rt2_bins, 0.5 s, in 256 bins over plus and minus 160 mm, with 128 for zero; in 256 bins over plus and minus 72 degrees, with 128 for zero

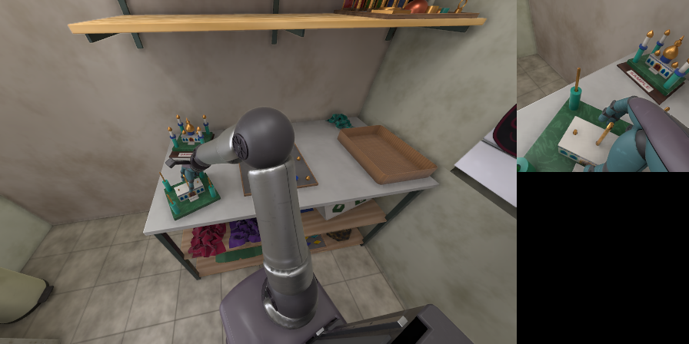R 592 151 902, -7 32 -94, 99 10 -4, 66, tips 15 6 125, 23 87 126, 6 87 126, -10 40 65, -22 40 57. Base. Camera 14 115 1466, 62 -33 -71, -47 -88 0

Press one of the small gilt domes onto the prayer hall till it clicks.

0 124 103 199 126 127 123 80 128 128 128 128 128 128 128 128 128 128 128 129 127 128 129 128 128 128
